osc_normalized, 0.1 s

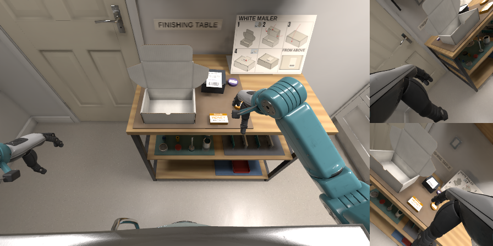R 460 -195 1003, 0 0 -100, 100 0 0, 96, tips 15 -12 123, 21 106 124, 4 106 125. L 355 432 941, 0 0 -100, -99 12 0, 78, tips 15 0 125, 21 -94 126, 4 -93 125. Base. Camera 110 -2 1458, 58 -1 -81, -2 -100 0

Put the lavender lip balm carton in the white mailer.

[0.000, 0.000, 0.000, 0.000, 0.000, 0.000, -1.00, 0.000, 0.000, 0.000, 0.000, 0.000, 0.000, 0.000, 0.000, 0.000, 0.000, 0.000, 0.000, 0.000, 0.000, 0.000, -0.64, 0.000, 0.000, 0.000, 0.000, 0.000, 0.000, 0.000, 0.000, 0.000, 0.000, 0.026, -0.014]
